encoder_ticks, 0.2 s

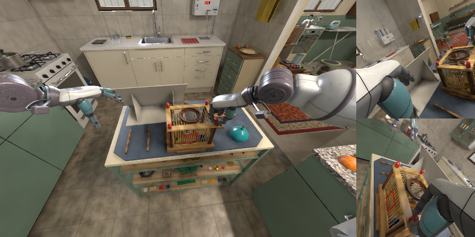R joints 94 86 -72 135 76 -49 8, 540 -286 222, 9 -2 -100, 73 69 5, 4, tips 22 41 153, 24 75 155, 9 56 78. L joints 121 72 -97 123 90 -35 11, 646 181 279, 8 -28 -96, -72 65 -25, 119, tips 21 14 152, 30 -129 154, 5 -130 155. Torso joints 449. Base. Head -14 46. Camera 210 -19 627, 68 -16 -72, -24 -97 0
3113,3027,1234,3589,2918,1488,2142,4,22,41,153,24,75,155,9,56,78,3425,2862,942,3444,3072,1655,2168,119,21,14,152,30,-129,154,5,-130,155,449,0,0,2048,1893,2568

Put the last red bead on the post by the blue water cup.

3114,3027,1234,3590,2918,1488,2142,0,23,46,152,24,70,154,9,56,79,3425,2862,942,3444,3072,1655,2169,119,21,13,152,30,-129,154,5,-130,155,449,0,0,2048,1893,2568
